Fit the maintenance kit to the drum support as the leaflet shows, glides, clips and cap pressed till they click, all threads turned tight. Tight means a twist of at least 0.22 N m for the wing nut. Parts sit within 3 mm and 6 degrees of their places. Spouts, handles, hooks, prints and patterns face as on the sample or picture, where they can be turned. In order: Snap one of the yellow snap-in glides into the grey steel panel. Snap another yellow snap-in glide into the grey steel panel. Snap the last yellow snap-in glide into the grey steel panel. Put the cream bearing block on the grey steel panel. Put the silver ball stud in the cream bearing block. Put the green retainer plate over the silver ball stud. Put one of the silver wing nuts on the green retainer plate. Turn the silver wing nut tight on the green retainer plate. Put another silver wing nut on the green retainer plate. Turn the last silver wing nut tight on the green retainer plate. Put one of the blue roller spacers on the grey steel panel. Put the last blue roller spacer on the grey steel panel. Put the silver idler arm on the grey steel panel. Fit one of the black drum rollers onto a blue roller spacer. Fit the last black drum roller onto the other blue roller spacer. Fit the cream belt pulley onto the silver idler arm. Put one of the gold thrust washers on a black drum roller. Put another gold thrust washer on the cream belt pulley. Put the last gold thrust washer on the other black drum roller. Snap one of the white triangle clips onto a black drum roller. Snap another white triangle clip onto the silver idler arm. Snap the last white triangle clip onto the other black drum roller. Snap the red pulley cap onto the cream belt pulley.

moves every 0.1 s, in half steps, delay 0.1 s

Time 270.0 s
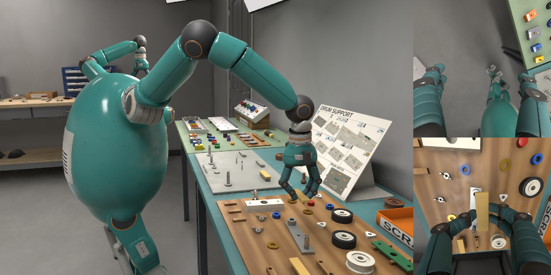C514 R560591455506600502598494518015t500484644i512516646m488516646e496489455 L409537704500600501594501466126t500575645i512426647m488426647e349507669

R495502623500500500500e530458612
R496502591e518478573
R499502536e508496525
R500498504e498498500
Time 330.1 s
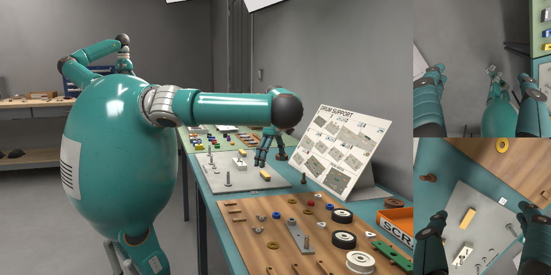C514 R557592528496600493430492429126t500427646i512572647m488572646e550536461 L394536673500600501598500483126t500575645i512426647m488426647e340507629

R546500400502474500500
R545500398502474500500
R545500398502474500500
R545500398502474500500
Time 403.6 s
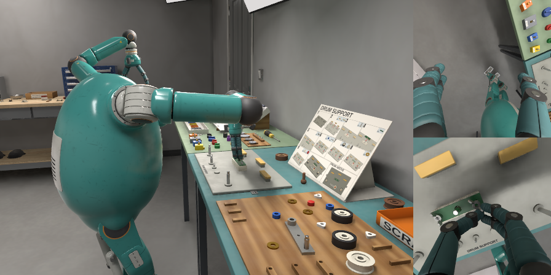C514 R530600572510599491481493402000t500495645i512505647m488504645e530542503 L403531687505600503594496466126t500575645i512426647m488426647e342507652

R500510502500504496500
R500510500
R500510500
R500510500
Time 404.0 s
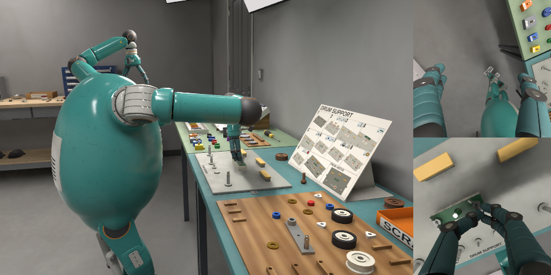C514 R530602573513599490477493403000t500495645i512505647m488504645e530543504 L403531687505600503594496466126t500575645i512426647m488426647e342507652

R500510500
R500508500
R500508500
R498512500
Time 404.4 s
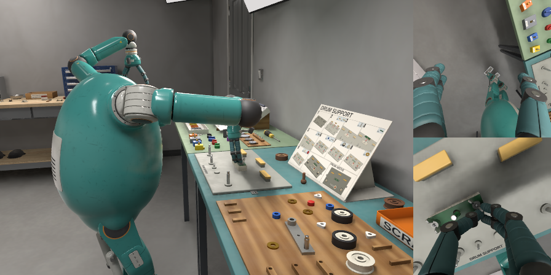C514 R530604573513599490477493403000t500495645i512505647m488504645e530544504 L403531687505600503594496466126t500575645i512426647m488426647e342507652

R500496500
R500490500
hold
hold
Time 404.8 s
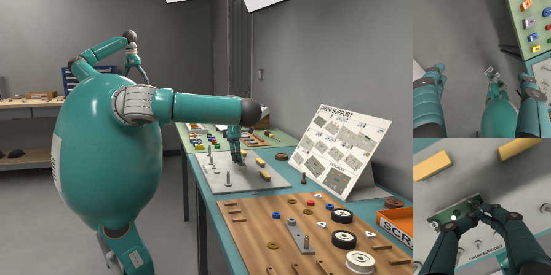C514 R530604573512599490477493403000t500495645i512505647m488504645e530544504 L404531687505600503594497466126t500575645i512426647m488426647e342507652

hold
hold
R498496500
hold
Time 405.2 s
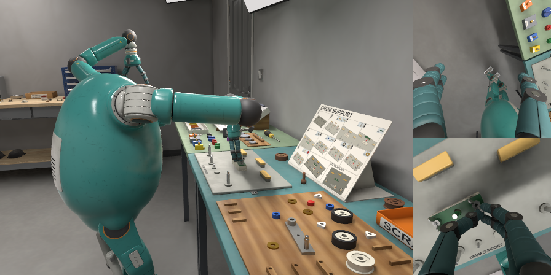C514 R530603573513599490477493403000t500495645i512505647m488504645e530543504 L403531687505600503594496466126t500575645i512426647m488426647e342507652

hold
hold
hold
R500500498502500500500
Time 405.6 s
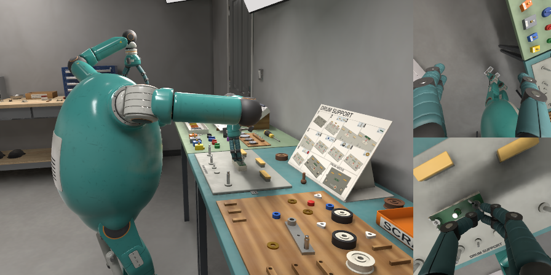C514 R529602573513599490477493403000t500495645i512505647m488504645e530543504 L403531687505600503594496466126t500575645i512426647m488426647e342507652

R500500498504498498500
R500504498
R500508498
R500510500
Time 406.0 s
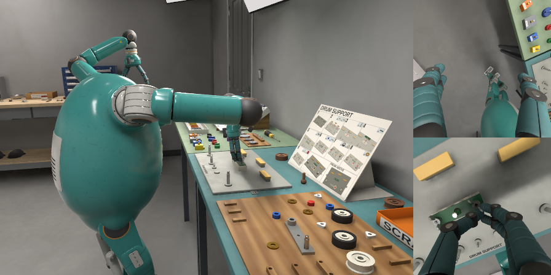C514 R529603573514599492478495403000t500495645i512505647m488504645e530543503 L403531687505600503594496466126t500575645i512426647m488426647e342507652

R500510500
R500512500
R498512500
R500496500
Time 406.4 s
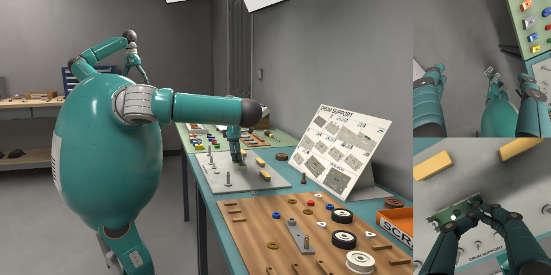C514 R530604573514599492478495403000t500495645i512505647m488504645e530544503 L403531687505600503594496466126t500575645i512426647m488426647e342507652

R500490500
R500494500
hold
Ri500489494
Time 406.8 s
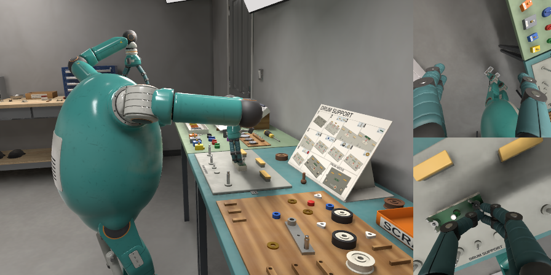C514 R530604573513599492478495403000t500495645i512505647m488504645e530544503 L404531687505600503594497466126t500575645i512426647m488426647e342507652

hold
R500496500t500504498i500492496m500498499
R500496500t500501500i500498500m500499500
R500496500t500499500i500501500m500501500
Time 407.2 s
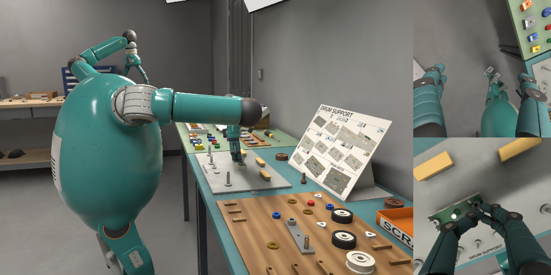C514 R530603573514599492478495403000t500495645i512505647m488504645e530543503 L403531687505600503594496466126t500575645i512426647m488426647e342507652

Rt500498500i500503500m500503500
Rt500497500i500503500m500504500
Rt500495500i500505500m500505501
Rt500485500i500515499m500514501
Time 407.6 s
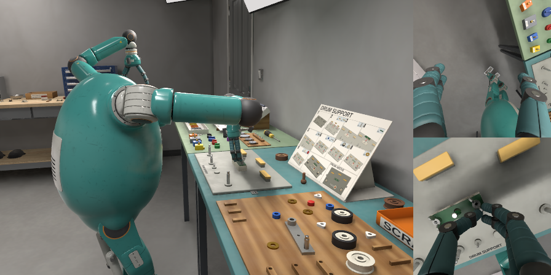C514 R530602573514599492478495403000t500492645i512508647m488506645e530543503 L403531687505600503594496466126t500575645i512426647m488426647e342507652

Rm500513501
Rt500490500i500510500
Ri500504500m500505501
hold
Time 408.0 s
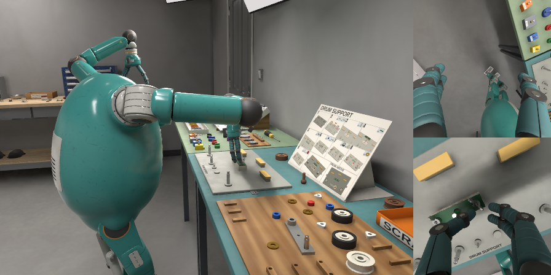C514 R530602573514599492478495403024t500479645i512520646m488518646e530543503 L403531687505600503594496466126t500575645i512426647m488426647e342507652

hold
R502500500m500501500
R504500500
R506500499
R506500499
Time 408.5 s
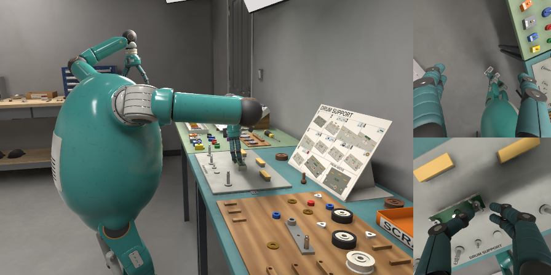C514 R530602573514599492478495403026t500478645i512521646m488521646e530543503 L403531687505600503594496466126t500575645i512426647m488426647e342507652

R508500501
R518500502
R528502500
R531502485502500502500
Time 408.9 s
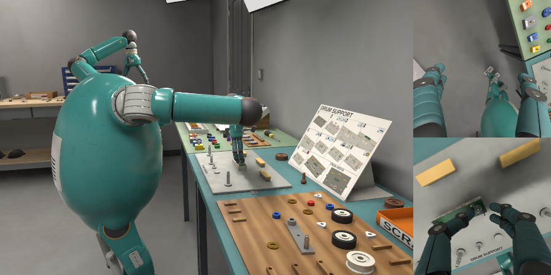C514 R533602573514599492478495403026t500478645i512521646m488521646e530543503 L403531687505600503594496466126t500575645i512426647m488426647e342507652

R524500476
R514500481
R505502490
hold
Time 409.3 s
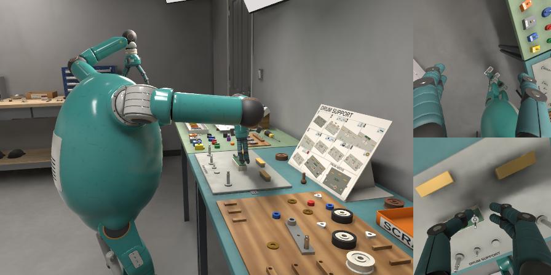C514 R537603570513599493478496402028t500476646i512521646m488521646e531542499 L403531687505600503594496466126t500575645i512426647m488426647e342507652

R500500498t500503499
hold
R500500496t500504499
R494500482
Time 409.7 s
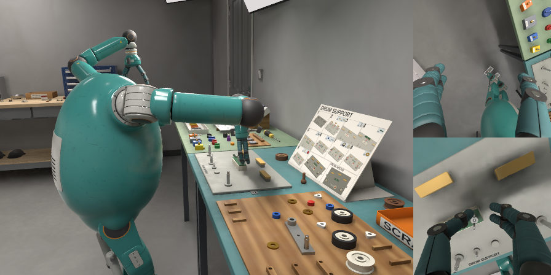C514 R537603569513599493478496403028t500476646i512521646m488521646e531543499 L403531687505600503594496466126t500575645i512426647m488426647e342507652

R487500469
R477500470
R466502483500500502500t500504499
R462502501t500504499
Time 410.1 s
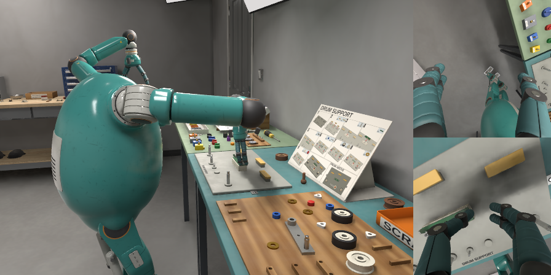C514 R534603564513599493478496403027t500477645i512521646m488521646e531542494 L403531687505600503594496466126t500575645i512426647m488426647e342507652

R465500517
R476500530
R491500537t500498501
R509500537t500496502
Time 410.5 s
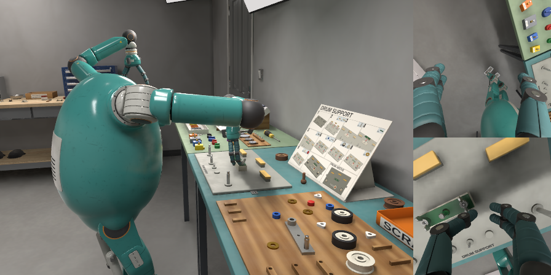C514 R528603568512599493478496403021t500484644i512521646m488521646e531543497 L403531687505600503594496466126t500575645i512426647m488426647e342507652

R525500530t500494502
R533500515502500502500t500494502
R538500501t500493502
R537500483t500494502
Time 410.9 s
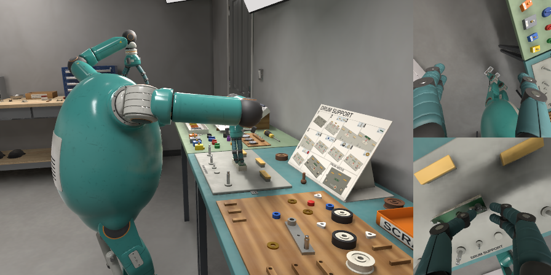C514 R532603573511599494479496402024t500480645i512521646m488521646e530543502 L403531687505600503594496466126t500575645i512426647m488426647e342507652

R527500470t500496501
R511500463
R493500462
R477502470t500503499
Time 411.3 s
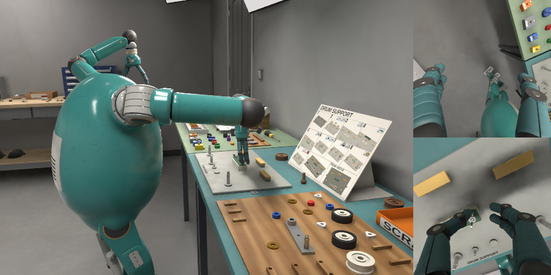C514 R537603567511599494478497402032t500472647i512521646m488521646e531543497 L403531687505600503594496466126t500575645i512426647m488426647e342507652

R466502481500500502500t500505498
R462502497t500507498
R461502515t500506498
R473500530t500504499
